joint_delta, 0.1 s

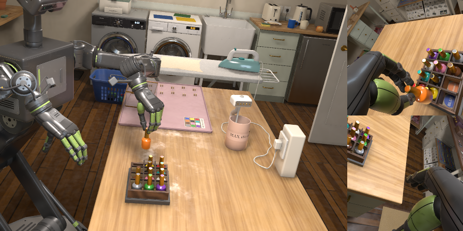R joints 136 86 -115 131 83 -73 39, 387 -314 1056, 0 0 -100, 99 15 0, 96, tips 15 -12 123, 21 106 124, 4 106 125, -13 107 122, -28 104 102. L joints 86 24 -73 108 55 -87 62, 498 4 1032, 6 -1 -100, -95 30 -6, 8, tips 15 -34 124, 24 -59 126, 6 -55 125, -10 -41 63, -21 -40 57. Torso joints 401. Base. Camera 969 -1081 1626, -30 86 -41, 92 38 11

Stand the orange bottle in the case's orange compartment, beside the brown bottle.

R502499502500502498501500t500500500 L495436490450482520487492t502490497i500505498m500503499r500499497l500500498 B500500500
